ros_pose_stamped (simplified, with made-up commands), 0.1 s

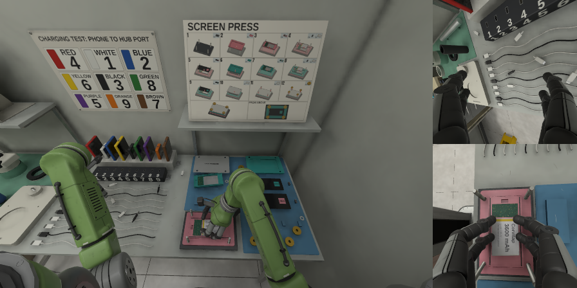R 340 41 55, -7 42 -90, 100 3 -6, 28, tips 18 -22 147, 18 22 147, -18 28 148, -18 -28 148. L 417 505 131, 19 47 -86, -26 -82 -51, 126, tips 18 74 147, 18 -74 146, -18 -74 146, -18 74 147. Base. Camera 115 4 649, 74 3 -67, 4 -100 0
right_pose: {position: {x: 0.3398, y: 0.0409, z: 0.0548}, orientation: {x: -0.685, y: -0.694, z: -0.131, w: 0.177}}
right_gripper: {position: 0.0282}
right_thumb: {thumb_x: 0.0184, thumb_y: -0.0221, thumb_z: 0.1466}
right_index: {index_x: 0.0184, index_y: 0.0221, index_z: 0.1467}
right_middle: {middle_x: -0.0184, middle_y: 0.0278, middle_z: 0.1476}
right_ring: {ring_x: -0.0184, ring_y: -0.0276, ring_z: 0.1476}
left_pose: {position: {x: 0.4168, y: 0.5048, z: 0.1308}, orientation: {x: -0.952, y: 0.152, z: -0.060, w: 0.258}}
left_gripper: {position: 0.1261}
left_thumb: {thumb_x: 0.0184, thumb_y: 0.0741, thumb_z: 0.1466}
left_index: {index_x: 0.0184, index_y: -0.0739, index_z: 0.1464}
left_middle: {middle_x: -0.0184, middle_y: -0.0743, middle_z: 0.1465}
left_ring: {ring_x: -0.0184, ring_y: 0.0740, ring_z: 0.1466}
base: {forward: 0.0000, left: 0.0000, turn_left: 0.000}

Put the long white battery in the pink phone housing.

right_pose: {position: {x: 0.3403, y: 0.0416, z: 0.0523}, orientation: {x: -0.681, y: -0.697, z: -0.151, w: 0.169}}
right_gripper: {position: 0.0283}
right_thumb: {thumb_x: 0.0184, thumb_y: -0.0224, thumb_z: 0.1466}
right_index: {index_x: 0.0184, index_y: 0.0224, index_z: 0.1468}
right_middle: {middle_x: -0.0184, middle_y: -0.0133, middle_z: 0.1286}
right_ring: {ring_x: -0.0184, ring_y: 0.0124, ring_z: 0.1286}
left_pose: {position: {x: 0.4171, y: 0.5048, z: 0.1306}, orientation: {x: -0.952, y: 0.152, z: -0.060, w: 0.258}}
left_thumb: {thumb_x: 0.0184, thumb_y: 0.0740, thumb_z: 0.1466}
left_index: {index_x: 0.0184, index_y: -0.0737, index_z: 0.1465}
left_middle: {middle_x: -0.0184, middle_y: -0.0741, middle_z: 0.1465}
left_ring: {ring_x: -0.0184, ring_y: 0.0741, ring_z: 0.1465}
